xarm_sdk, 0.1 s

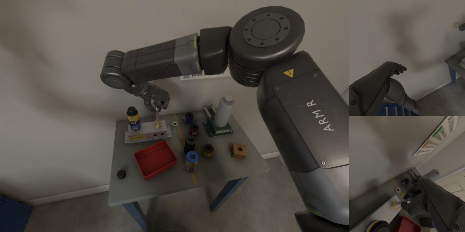R 541 -45 939, 0 0 -100, 38 -93 0, 0, tips 16 35 124, 16 56 126, 7 45 63, -10 42 56, -22 41 51. L 469 369 1187, 0 0 -100, -100 0 0, 96, tips 15 12 123, 21 -106 124, 4 -106 125, -13 -107 122, -28 -104 102. Base. Head -12 38. Camera 138 -15 1305, 69 -17 -70, -21 -98 3
right.set_servo_cartesian([540.9, -45.1, 939.4, 179.9, -0.1, 22.3])
right.set_gripper_position(3)
right.move_thumb(16.0, 35.1, 124.1)
right.move_index(16.0, 56.2, 125.8)
right.move_middle(6.6, 44.6, 62.8)
right.move_ring(-10.3, 42.3, 56.2)
right.move_little(-21.8, 41.5, 51.1)
left.set_servo_cartesian([468.8, 369.4, 1187.1, 179.8, 0.0, -89.9])
left.set_gripper_position(850)
left.move_thumb(15.1, 12.0, 123.1)
left.move_index(21.1, -105.7, 124.2)
left.move_middle(4.0, -106.2, 125.3)
left.move_ring(-12.5, -106.9, 121.5)
left.move_little(-28.1, -104.4, 102.2)
base.move(0.0, 0.0, 0.0)
head.move(-12.4, 38.0)

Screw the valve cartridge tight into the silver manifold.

right.set_servo_cartesian([539.1, -45.5, 939.8, 179.9, -0.1, 30.7])
right.set_gripper_position(0)
right.move_thumb(14.5, 35.0, 124.2)
right.move_index(17.1, 55.7, 125.8)
right.move_middle(6.6, 44.7, 62.9)
right.move_ring(-9.5, 42.5, 56.5)
right.move_little(-21.1, 40.7, 51.7)
left.set_servo_cartesian([468.1, 369.2, 1187.4, 179.9, 0.0, -90.0])
base.move(-0.1, 0.0, 0.0)
